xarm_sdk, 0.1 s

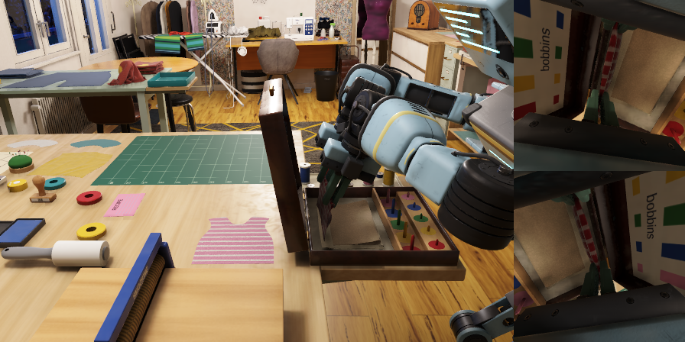R 567 -42 102, 39 -1 -92, 92 1 39, 6. L 562 67 101, 38 -1 -93, -93 -1 -38, 6. Base. Camera 652 885 523, 7 -91 -40, -100 -6 -3
right.set_servo_cartesian([566.8, -42.4, 102.5, 157.2, 0.8, 90.4])
right.set_gripper_position(44)
left.set_servo_cartesian([562.3, 66.8, 101.0, -157.8, -0.7, -89.9])
left.set_gripper_position(49)
base.move(0.0, 0.0, 0.0)

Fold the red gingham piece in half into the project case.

right.set_servo_cartesian([557.8, -43.1, 97.0, 156.1, 0.8, 90.4])
right.set_gripper_position(32)
left.set_servo_cartesian([552.9, 66.5, 94.9, -156.8, -0.7, -89.9])
left.set_gripper_position(40)
base.move(-0.1, -0.1, 0.0)
